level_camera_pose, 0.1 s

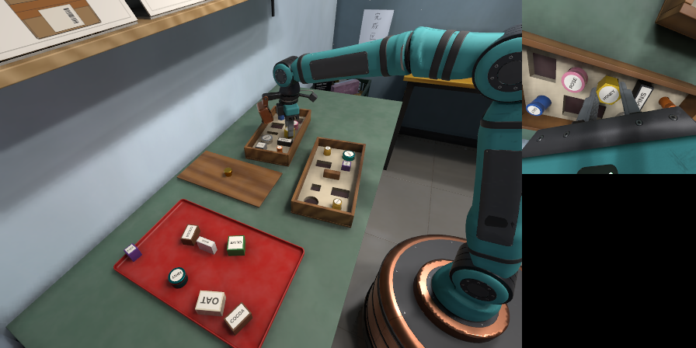R 70 541 856, 0 100 0, 15 0 -99, 35. Base. Camera 584, -5 66 75, 100 7 0
R518635464500600500515500401035 B500500500

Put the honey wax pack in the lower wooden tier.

R517636464500600500515500401000
